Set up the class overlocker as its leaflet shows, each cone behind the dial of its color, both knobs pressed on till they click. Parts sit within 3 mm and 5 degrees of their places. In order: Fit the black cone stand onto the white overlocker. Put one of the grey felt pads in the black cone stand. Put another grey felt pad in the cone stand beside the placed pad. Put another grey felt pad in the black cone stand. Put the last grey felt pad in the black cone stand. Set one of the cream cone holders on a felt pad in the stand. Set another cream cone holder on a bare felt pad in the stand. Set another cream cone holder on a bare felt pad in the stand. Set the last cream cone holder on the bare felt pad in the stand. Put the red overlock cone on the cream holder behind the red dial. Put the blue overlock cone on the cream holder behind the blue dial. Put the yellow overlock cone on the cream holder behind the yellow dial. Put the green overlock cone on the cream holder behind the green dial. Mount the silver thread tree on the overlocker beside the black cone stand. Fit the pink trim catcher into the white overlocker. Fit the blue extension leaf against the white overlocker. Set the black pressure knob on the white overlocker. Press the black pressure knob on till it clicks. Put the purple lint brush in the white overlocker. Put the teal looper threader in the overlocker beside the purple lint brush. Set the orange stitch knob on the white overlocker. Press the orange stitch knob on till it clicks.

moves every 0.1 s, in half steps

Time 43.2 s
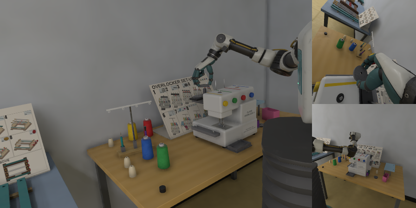C514 R558557559499600500400499491046t515515624i523577626m506576625r490542556l478542551e639537514

R539468607500526500500
R537474607500528500500
R531486595501528499500
R523500574501528499500
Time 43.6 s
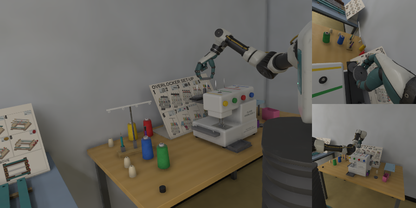C514 R566553580498600499400498510046t515515624i523577626m506576625r490542556l478542551e624538516

R514512546501522499500
R509516520
R504512501503504500500
hold
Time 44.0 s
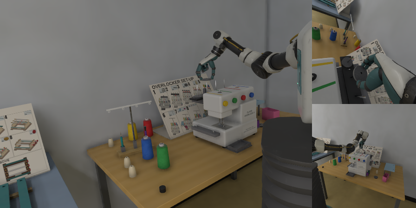C514 R568556586498600500402498519046t515515624i523577626m506576625r490542556l478542551e621537516

hold
R498496496
hold
hold
